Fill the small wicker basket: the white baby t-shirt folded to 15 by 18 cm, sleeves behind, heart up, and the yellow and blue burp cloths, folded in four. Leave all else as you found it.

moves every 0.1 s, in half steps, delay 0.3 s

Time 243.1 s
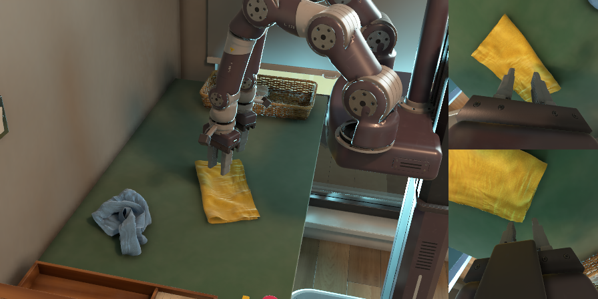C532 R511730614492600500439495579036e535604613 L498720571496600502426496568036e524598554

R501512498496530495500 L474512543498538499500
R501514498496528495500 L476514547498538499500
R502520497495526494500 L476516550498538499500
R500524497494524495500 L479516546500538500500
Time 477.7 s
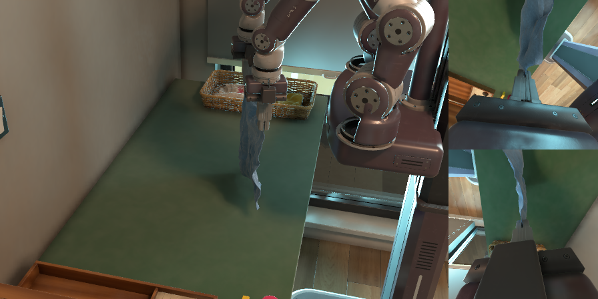C532 R518674613500600500401500489002e563564611 L526674550500600500599500512002e565564527

hold
hold
hold
hold
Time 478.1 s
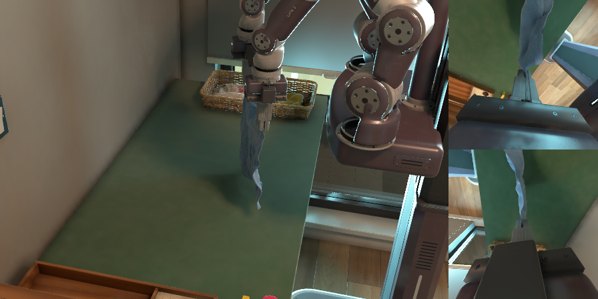C532 R518675613500600500401500489002e563564611 L525674550500600500599500512002e565564527

hold
hold
hold
hold
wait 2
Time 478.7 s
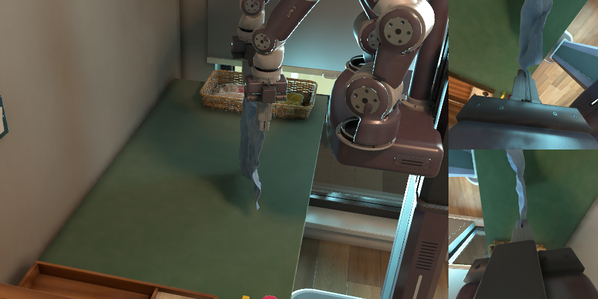C532 R518675613500600500401500489002e563564611 L526674550500600500599500512002e565564527

R500510500 L498510499
R496520499 L497522498
R488530499e487508501 L488530496e463506517
R481534499e466526503 L481532496e453506520
R471532499e462528502 L474532496e450512518
